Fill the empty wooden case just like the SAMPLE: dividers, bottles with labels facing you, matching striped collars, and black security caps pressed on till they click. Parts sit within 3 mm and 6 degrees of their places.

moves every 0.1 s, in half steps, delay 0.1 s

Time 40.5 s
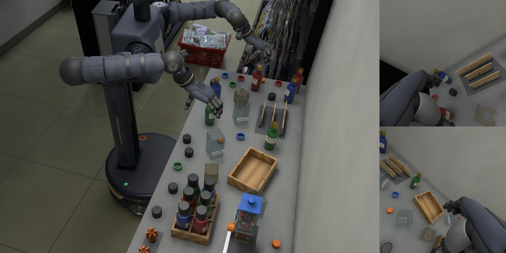C545 R515700477500600500599500484096t515488623i521606624m504606625r487607622l472604602e411657471 L579719584500600500401500516096t515512623i521394624m504394625r487393622l472396602e546693665

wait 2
Ri501500500r500489501l500498501
Ri502500500m501500500r500458494l502476507
Ri502500500m502500500r502437467l506446496
Rm502500500r503450448l507440468
Rl505462455
Rl501489465
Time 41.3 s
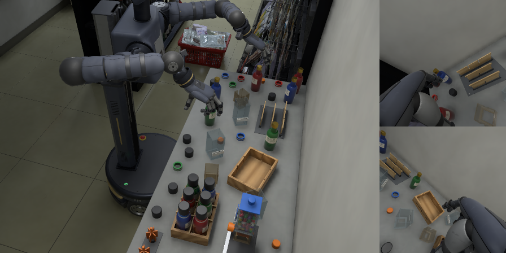C545 R515700477500600500599500484096t515488623i523605624m506606625r489543590l477549597e411657471 L579719584500600500401500516096t515512623i521394624m504394625r487393622l472396602e546693665

Rl500500486
Rr500501495l500501494
Re503516490
Re506540475
Re511554468
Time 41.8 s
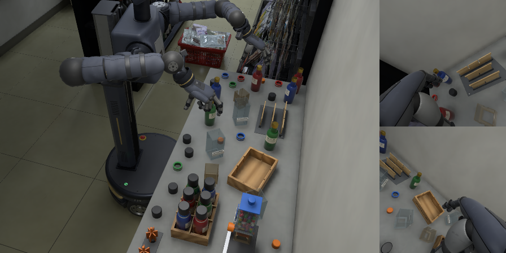C545 R515700477500600500599500484096t515488623i523606624m506606625r490540567l478538560e412659470 L579719584500600500401500516096t515512623i521394624m504394625r487393622l472396602e546693665

Re515556469
Re517556470
Re520554473
Re519550477
Re521546481
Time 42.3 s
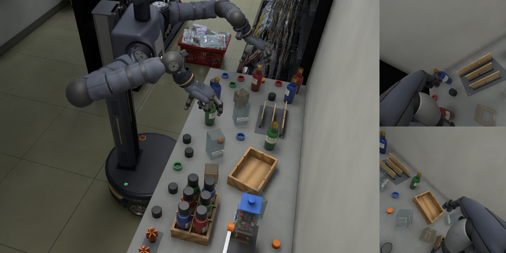C545 R515700477500600500599500484096t515488623i523606624m506606625r490540566l478539560e416674462 L579719584500600500401500516096t515512623i521394624m504394625r487393622l472396602e546693665

R500498500t500504501i500493501m500496500e523544482 L500496500
R500486500500492500500t500512501i500485501m500488500 L497480500
R500472500500478500500i501486501m500488500 L491458496500500497500
R497466500499456502500t500513500i501489500m500488500 L471430486499500492500
R497468500500436500500t500512500i500489500m500488500 L448410477499498487500e499432474
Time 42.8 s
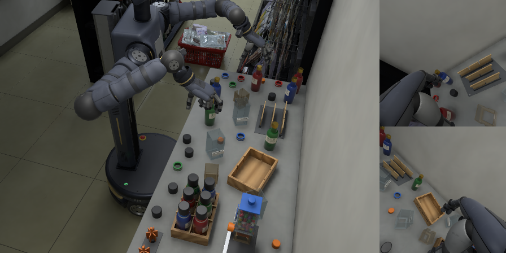C545 R515697477500600500600500492081t515498624i523592626m506596625r490540566l478539560e421683458 L578715583501600500401501516096t515512623i521394624m504394625r487393622l472396602e546691664

R498476499500428500500t500513500i500489500m500488500 L424412464499498482500e489394475
R500486497500428500500t500513500i500489500m500488500 L405426453497498478500e476370472
R500492500500438500500t500511500i500488500m500488500 L398448450496498475500e461364462
R500498500500452500500t500510500i500487500m500488500 L400466454496498475500e449370451
R500500500500468500500t500509500i500494500m500488500 L412482461497498480500e448392449
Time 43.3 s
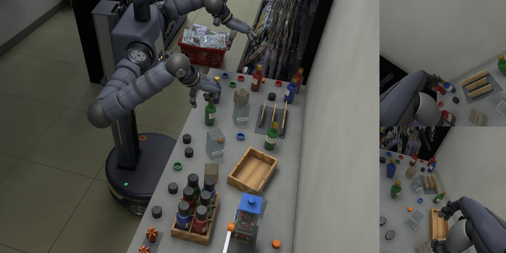C545 R515691477500600500586500552045t515517624i524575626m506577625r490540566l478539560e432688455 L558694573520598497403520514096t515512623i521394624m504394625r487393622l472396602e541662656

R502500501500482500500t500509500i500495500m500495500 L431492469497498483500e451418452
R513500509500496500500t500503500m500496500 L454498479498500489500e467452464
R527498520500506500500t500503500 L472500487499500494500
R553500536499514502500t500506499i499495499m500495499r500500499l500501499
R575502550499520502500t500502500i500500499m500499500e595528495 L500502500
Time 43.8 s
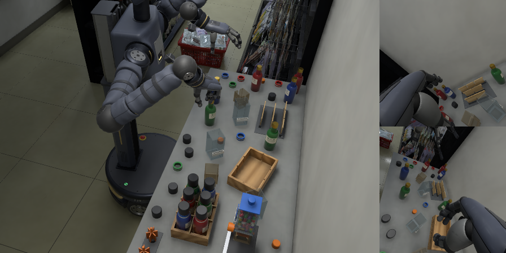C545 R518691478500600501577500563025t515526624i524566626m506566626r490540566l478539560e440691453 L541691565534594496407534512096t515512623i521394624m504394625r487393622l472396602e531643645

R594504564500526500500i500501500e611522504
R604506571498530499500l501500501
R606510572498530499500r500500501
R607516574501530498500
R607524571501532498500
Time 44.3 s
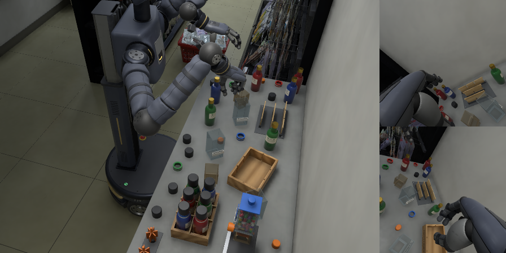C545 R543693495499600500590501543022t515528624i524565626m506565625r490540566l479539560e471697456 L541692565534594496407534512096t515512623i521394624m504394625r487393622l472396602e531643644

R605528570500532497500
R605534570500530497500
R605540570500530500500
R602546567500530500500
R600554566500528497500
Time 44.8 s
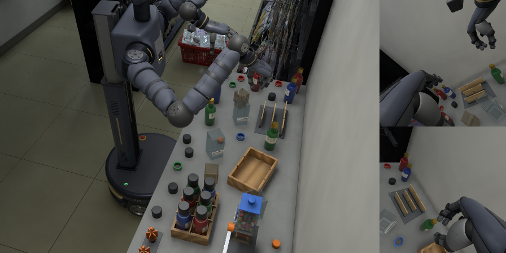C545 R572701515499600500599501515022t515528624i524565626m506565625r490540566l479539560e498699470 L541692565534594496407534512096t515512623i521394624m504394625r487393622l472396602e531643644

R597562564500528497500
R594568561498528499500e561512572
R589576558500526500500e551512569
R584584554501524498500
R576596548500522497500
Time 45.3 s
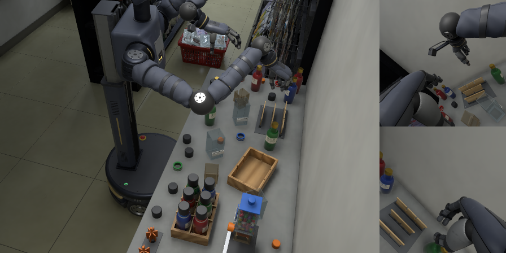C545 R599718533499600500599501489022t515528624i524565626m506565625r490540566l479539560e516701489 L541691565534594496407534512096t515512623i521394624m504394625r487393622l472396602e531643644

R568604542498520499500
R555610533500516500500
R543610526500512500500
R527598514500508497500
R514580505500504497500
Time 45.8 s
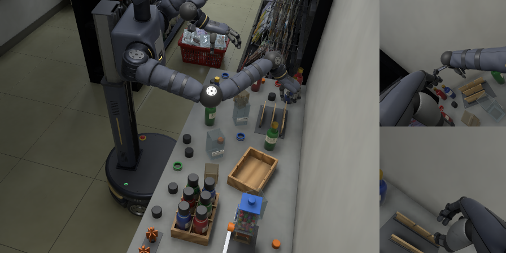C545 R616745544499600500596501473022t515528624i524565626m506565625r490540566l479539560e524710509 L541692565534594496407534512096t515512623i521394624m504394625r487393622l472396602e531643644

R506556499500502500500
R501534498
R498516499
R498506499
hold
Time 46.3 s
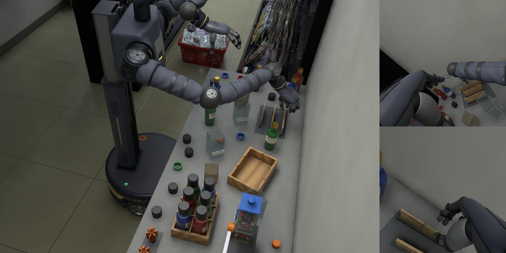C545 R618758545500600500596500471022t515528624i524565626m506565625r490540566l479539560e524716512 L541692565534594496407534512096t515512623i521394624m504394625r487393622l472396602e531643644

hold
R500512497
R497526498t500504500i500495500m500495500e496506495
R497534498t500505500i500494500
R498534499t500505500i500494500m500494500
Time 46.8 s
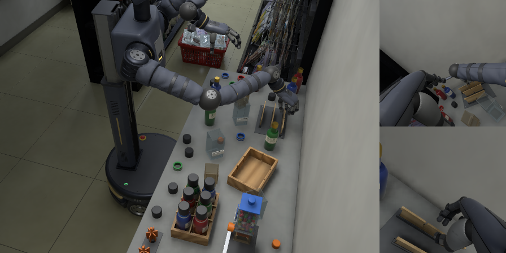C545 R617762545500600500596500471018t515530624i524563626m506563626r490540566l479539560e523717511 L541692565534594496407534512096t515512623i521394624m504394625r487393622l472396602e531643644

R498526499t500505500i500494500m500494500
R500514500t500504500i500494500m500495500
R500506500t500505500i500494500m500494500
Rt500505500i500494500m500494500
Rt500505500
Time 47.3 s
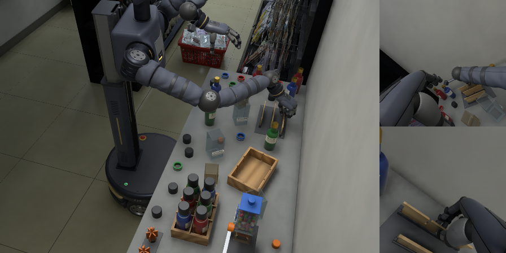C545 R617767545500600500596500471003t515537625i524554626m506554626r490540566l479539560e523720512 L541692565534594496407534512096t515512623i521394624m504394625r487393622l472396602e531643644

Rt502520491i497489495m499491494r500500498l500500498
Rt506540477i494480489m498482487r500500497
Rt509551461i492473483m498475481r500500497l500500497
Rt509549463r500500497
Rt509549463i491472483m497474482r500500497l501500497
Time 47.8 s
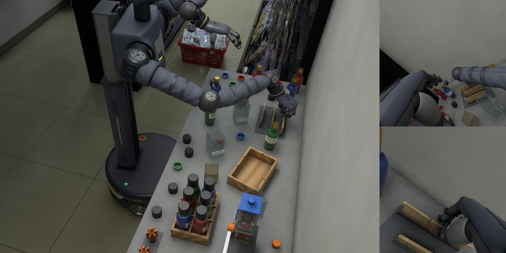C545 R617767545500600500596500471000t515540624i524552626m506552625r490540563l479539557e523720512 L541692565534594496407534512096t515512623i521394624m504394625r487393622l472396602e531643644

Ri491471483r500500497
Rr500500497l501501498
R497492500r500500497l500500498
R497480500
R500466500r500501498l500500498
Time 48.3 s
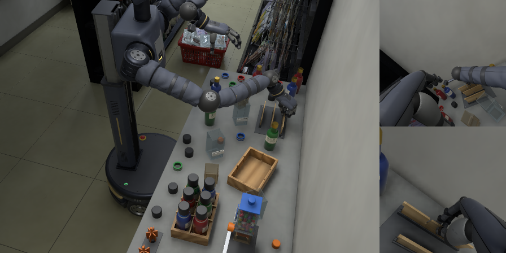C545 R617766545500600500596500471000t516540623i524552626m506552625r491540559l479540554e523720512 L541692565534594496407534512096t515512623i521394624m504394625r487393622l472396602e531643644

R500456500
R499458502
R498472499r499501499l500501499
R501486498
R501494498
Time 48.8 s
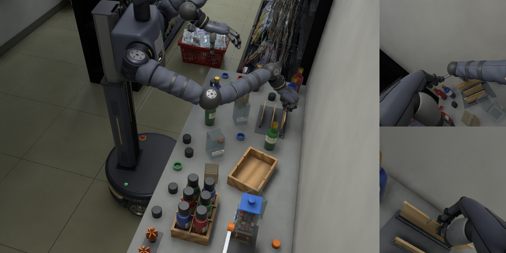C545 R617757545500600500596500471000t516541623i524552626m506552625r490541557l479541552e524716511 L541692565534594496407534512096t515512623i521394624m504394625r487393622l472396602e531643644

Rr500501499l500501499
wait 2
R498480499
R496454495
R491422486500502500500
R481398471500504500500e496452465
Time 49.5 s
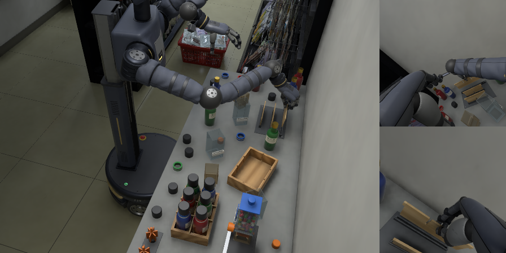C545 R617752544500600500596500471000t516541623i524552626m506552625r490542556l478542551e524714510 L541692565534594496407534512096t515512623i521394624m504394625r487393622l472396602e531643644

R469392450498506499500
R458404429498508499500 L498498499
R448430412501508498500
R441456397501510498500
R434480390498512499500
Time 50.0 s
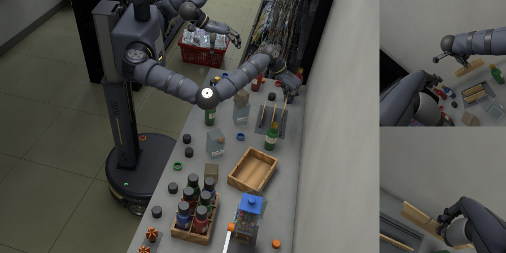C545 R608726529502600499594498465000t516541623i524552626m506552625r490542556l478542551e519704495 L541691565534594496407534512096t515512623i521394624m504394625r487393622l472396602e531643644

R433494389498512499500e431508415
R434502387500512497500e424502417
R434502387500512497500
R433504389500512500500
R434510390500510500500
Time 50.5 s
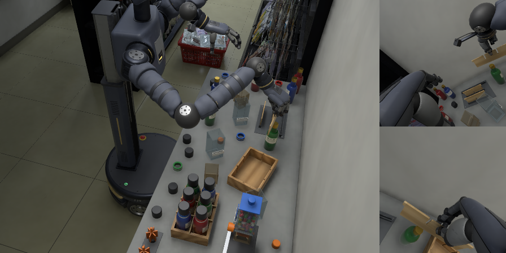C545 R590724498505600498589495455000t516541623i524552626m506552625r490542556l478542551e499706472 L541691565534594496407534512096t515512623i521394624m504394625r487393622l472396602e531643645

R440530396500510497500
R444554404500510497500t508548464i491470482r500501500
R453576421498508499500
R465588442500506500500
R479586465500504500500e457510488
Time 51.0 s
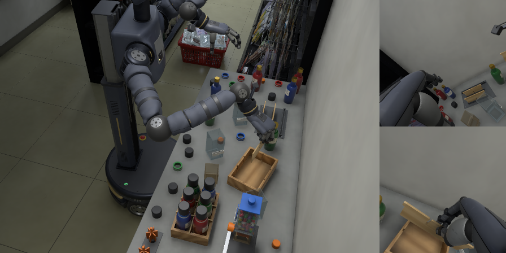C545 R573735470506600497584493447000t515541623i524552626m506552625r490543556l478542551e475709459 L541691565534594496407534512096t515512623i521394624m504394625r487393622l472396602e531643644

R489572482e475506494
R494550491
R497530498500502500500
R500512500
hold
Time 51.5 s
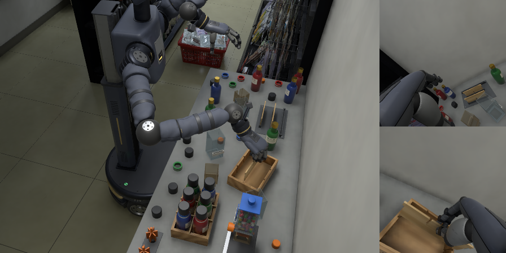C545 R570752465506600497583493445000t515541623i524552626m506552625r490543556l478542551e468711457 L541691565534594496407534512096t515512623i521394624m504394625r487393622l472396602e531643644

hold
hold
hold
R499510502
R498520503498500499500
R499522502
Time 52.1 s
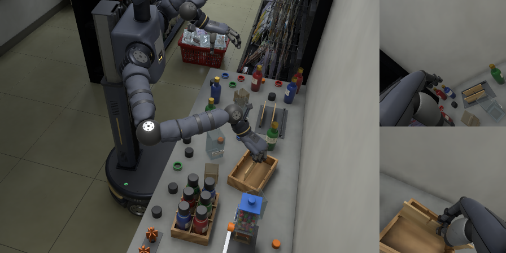C545 R570754465506600497583493445000t515541623i524552626m506552625r490543556l478542551e468712457 L541691565534594496407534512096t515512623i521394624m504394625r487393622l472396602e531643644

R500518500
R500514500
R500510500
hold
hold
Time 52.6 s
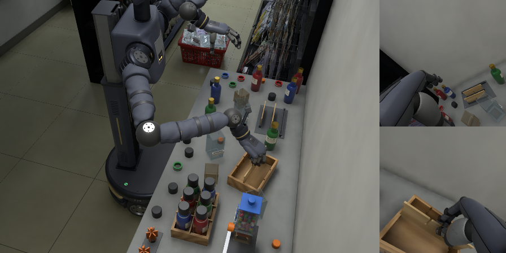C545 R570758465507600497583493445000t515541623i524552626m506552625r490543556l478542551e468713458 L541691565534594496407534512096t515512623i521394624m504394625r487393622l472396602e531643644

R499500502
hold
R500502500
R500510500
R500522500
R500530500
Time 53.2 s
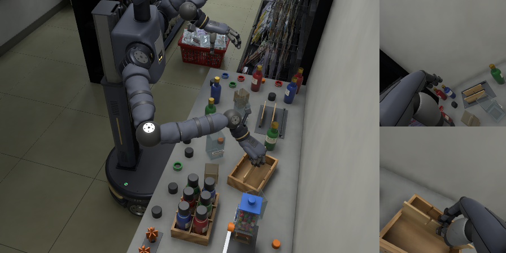C545 R570760465507600497583493445000t515541623i524552626m506552625r490543556l478542551e468713458 L541691565534594496407534512096t515512623i521394624m504394625r487393622l472396602e531643644

R500532500
R500524500
R500514500t506539477i493476487m498480488
R499508502t502515495i498491497m499493497
R499504502t500499500i500501500m500501500
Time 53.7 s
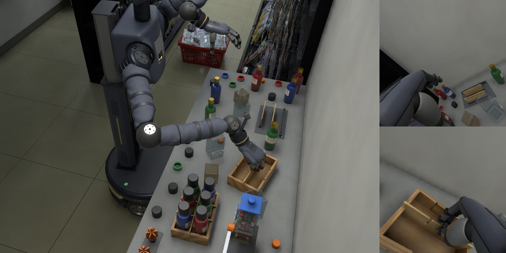C545 R570767465507600497583492445000t515540624i524552626m506553625r490543556l478542551e468716458 L541691565534594496407534512096t515512623i521394624m504394625r487393622l472396602e531643644

Rt500498500i499502500m500502500
Rt500498499i500503499m500503499
R502504501t500497499i500504499m500503499
Rt500491500i500511499m500509500r500499502l500498504
R500498500t500492501i500509500r500498506l500499503
